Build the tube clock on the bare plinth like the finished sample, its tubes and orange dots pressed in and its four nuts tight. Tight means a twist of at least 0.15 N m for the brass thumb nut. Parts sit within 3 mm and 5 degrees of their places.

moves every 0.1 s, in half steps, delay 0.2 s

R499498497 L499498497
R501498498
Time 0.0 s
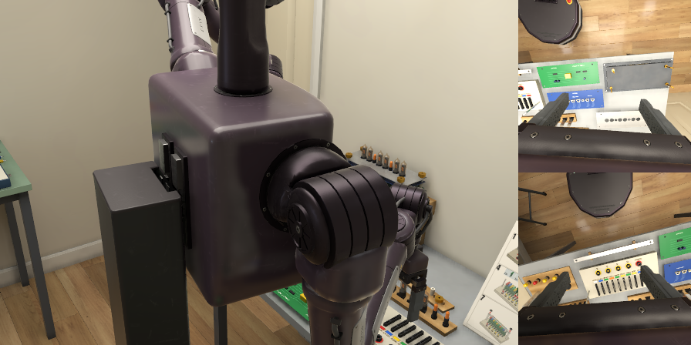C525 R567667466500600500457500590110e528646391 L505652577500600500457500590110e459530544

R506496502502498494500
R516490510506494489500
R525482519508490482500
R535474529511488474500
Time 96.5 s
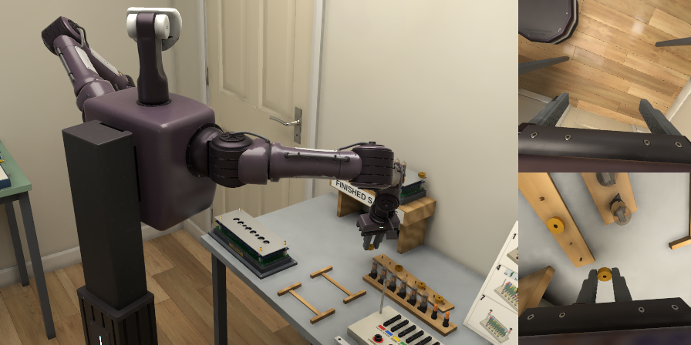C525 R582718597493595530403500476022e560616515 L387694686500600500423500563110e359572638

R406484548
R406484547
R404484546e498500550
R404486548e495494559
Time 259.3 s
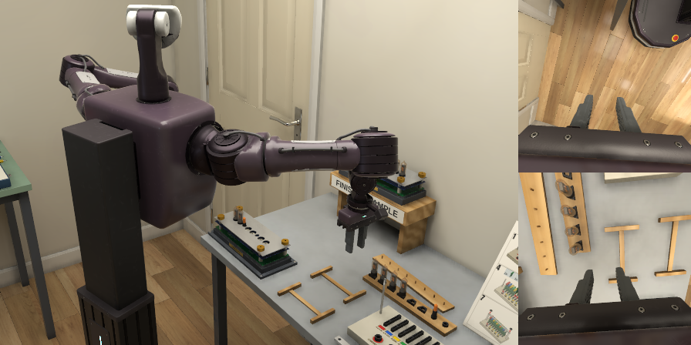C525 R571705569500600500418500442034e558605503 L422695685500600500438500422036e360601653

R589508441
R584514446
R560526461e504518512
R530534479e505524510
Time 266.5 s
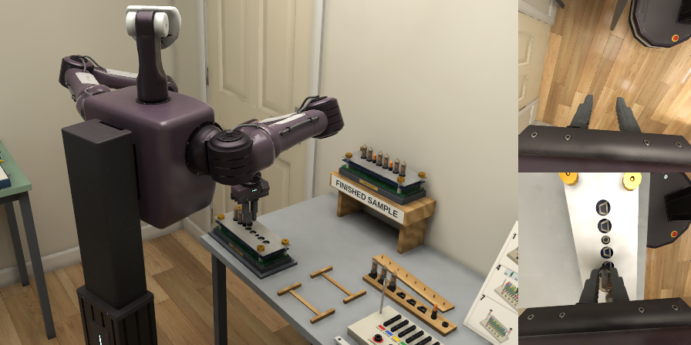C525 R493710617500600500418500442016e539607569 L422695685500600500438500422036e360602653

R499508496
R499508497
R499506497
R501506496
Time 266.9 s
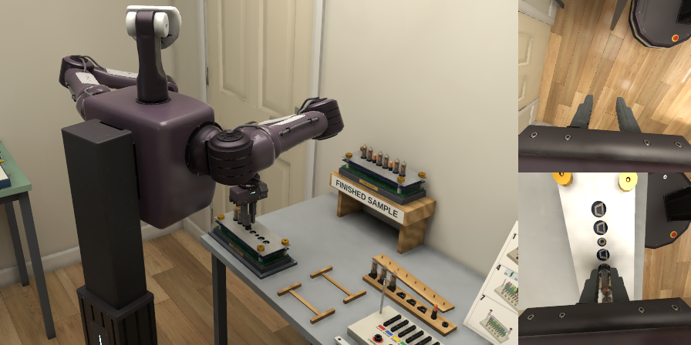C525 R492711616500600500418500442016e539608569 L422695685500600500438500422036e360602653

R501506496
R501504498
R499504497
hold
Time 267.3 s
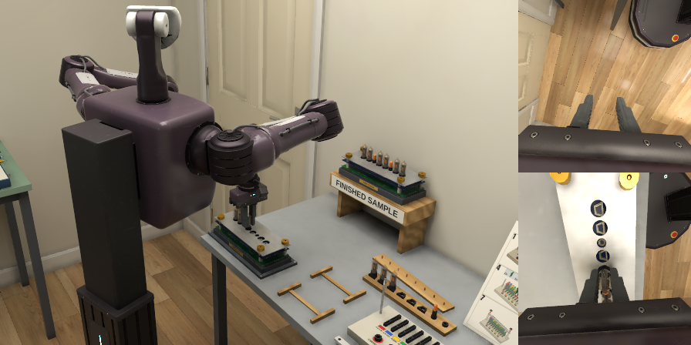C525 R492713616500600500418500442016e539609570 L422695685500600500438500422036e360602653

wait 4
R501500496
hold
hold
R501504496
R501510496
R501514496
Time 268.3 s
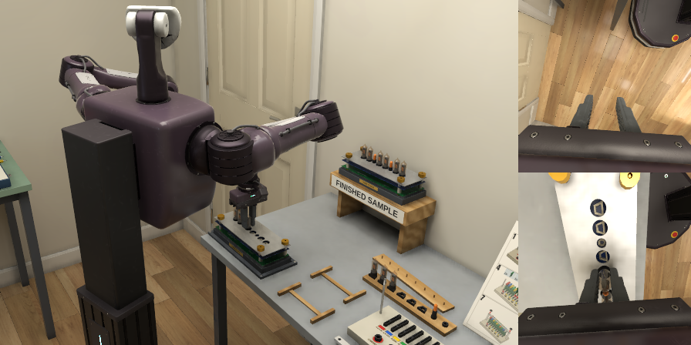C525 R492713616500600500418500442016e539610570 L422695685500600500438500422036e360602653

R501518496
R501518496
R502516494
R502506494
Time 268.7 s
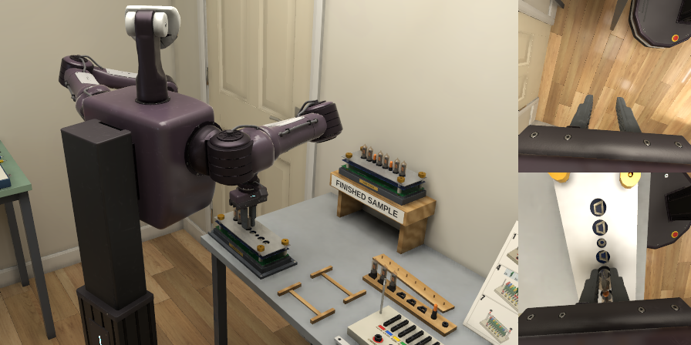C525 R492714616500600500418500442016e539610570 L422695685500600500438500422036e360602653

R502496494
R502494494
hold
hold
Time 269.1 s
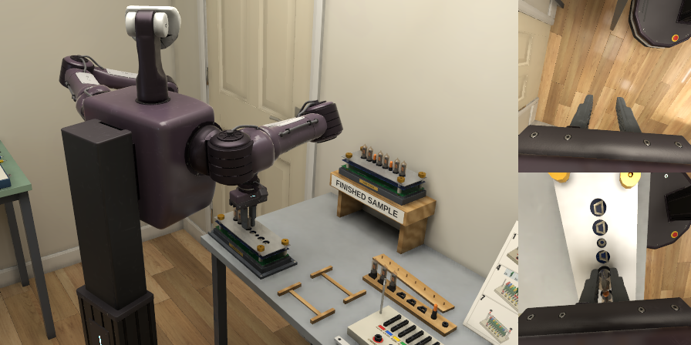C525 R492714616500600500418500442016e539610570 L422696685500600500438500422036e360602653

hold
hold
R501496496500500500517
R501498496
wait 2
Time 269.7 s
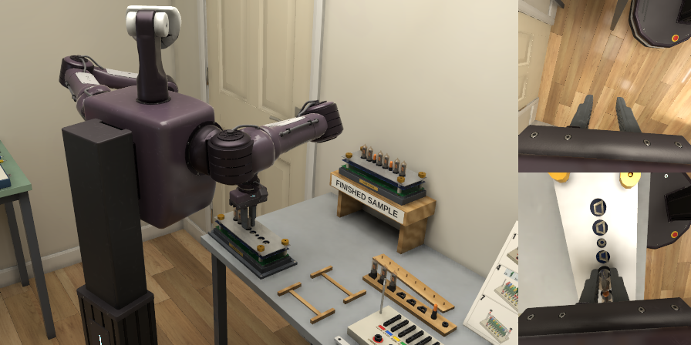C525 R492714616500600500418500442016e539610570 L422695685500600500438500422036e360602653

hold
hold
hold
hold
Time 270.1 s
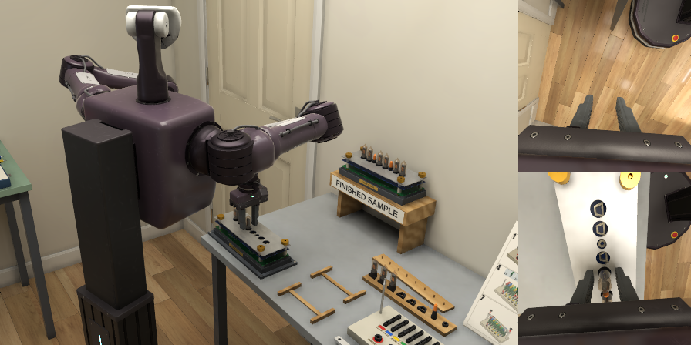C525 R493714616500600500418500442033e539610570 L422695685500600500438500422036e360602653

R499470496e501478498
R504444493
R525434483
R549442468
R572466455
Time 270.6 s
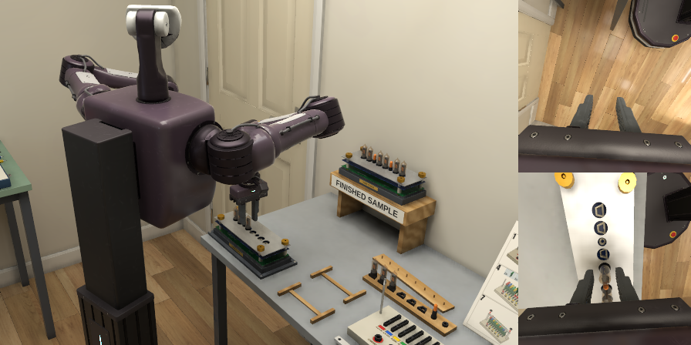C525 R493708616500600500418500442033e540606569 L422695685500600500438500422036e360601653

R587492447e544484426
R594504445
R592506445
R593506443
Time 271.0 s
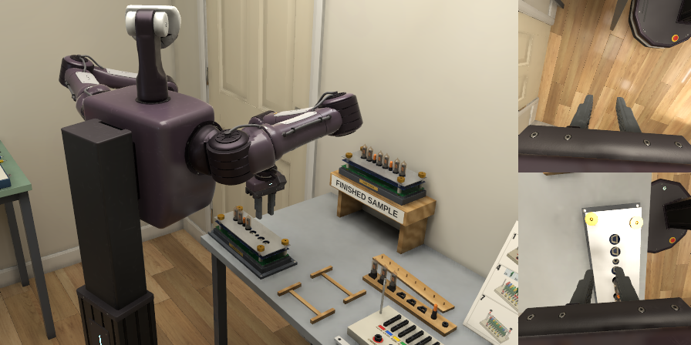C525 R508700607500600500418500442033e550600554 L422695685500600500438500422036e360602653

R592506445
R592508445e517498424
R593508443e512500428
R592506445e508504431
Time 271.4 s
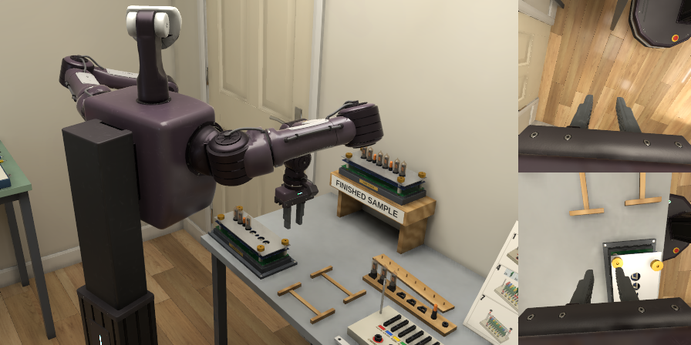C525 R529701596500600500418500442033e557600535 L422695685500600500438500422036e360602653

R595506443e503504434 Le505502504
R592506445e501510441
R592506445e500524445
R592506445
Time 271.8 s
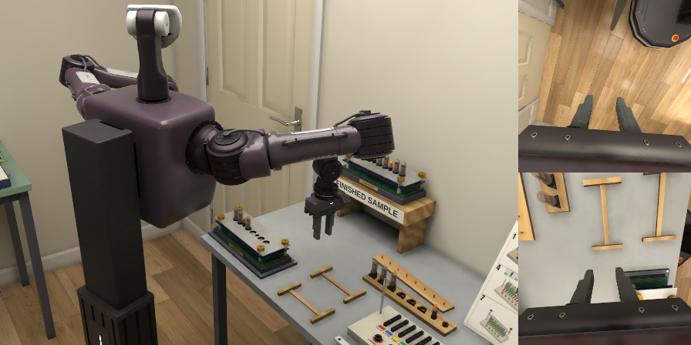C525 R549703584500600500418500442033e559601518 L422695685500600500438500422036e360602653

R592508445
R592506445
R592506445
R590510446
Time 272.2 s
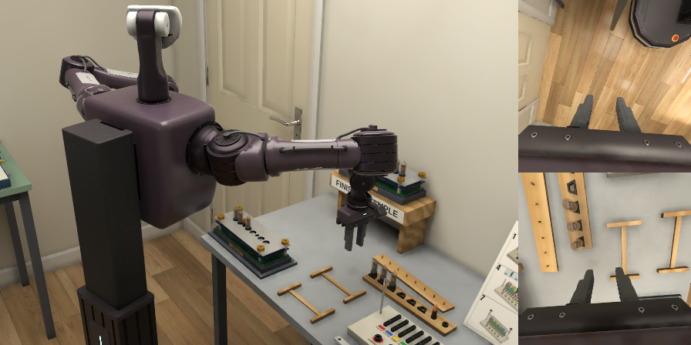C525 R570705572500600500418500442033e559605505 L422695685500600500438500422036e360602653

R583516448
R559526463
R531534483501502498500e504522512
R508522494e502518511
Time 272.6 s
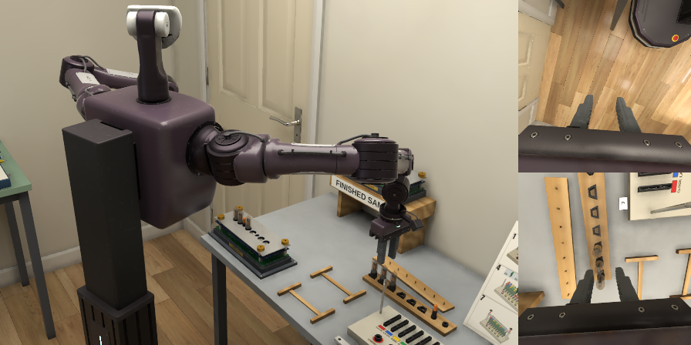C525 R591708560499600500418500442033e558607501 L422695685500600500438500422036e360602653

R499506496e501508504
R498498499
hold
hold
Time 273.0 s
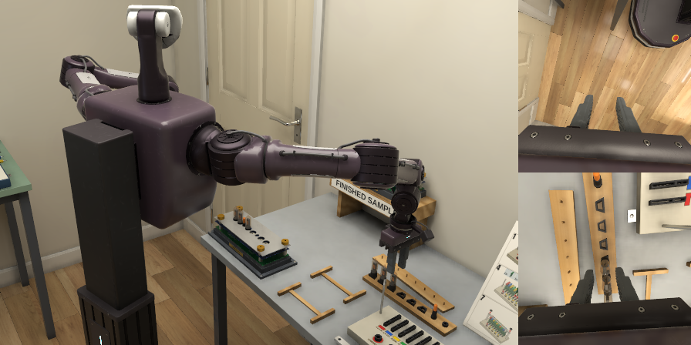C525 R595713558500600500418500443033e558610502 L422695685500600500438500422036e360602653

hold
R497498501
R497498503
hold
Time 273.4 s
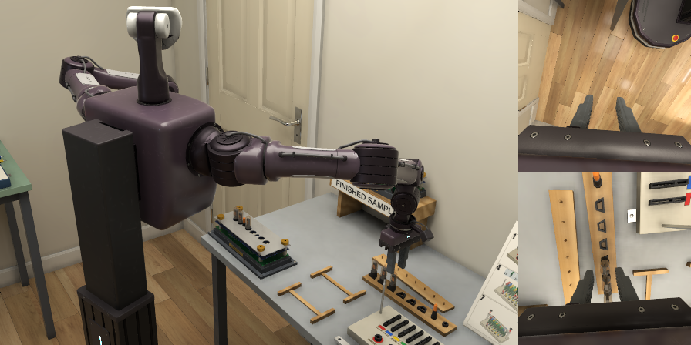C525 R595713558500600500418500443033e558610502 L422695685500600500438500422036e360603653

hold
hold
R499514497
R498528499
R496536499
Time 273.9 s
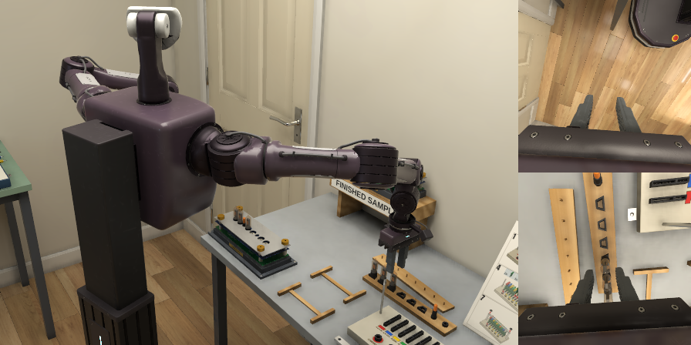C525 R595713559500600500418500443033e559610502 L422695685500600500438500422036e360603653

R496536499
R498534499
R498528499500500500500
R499516497
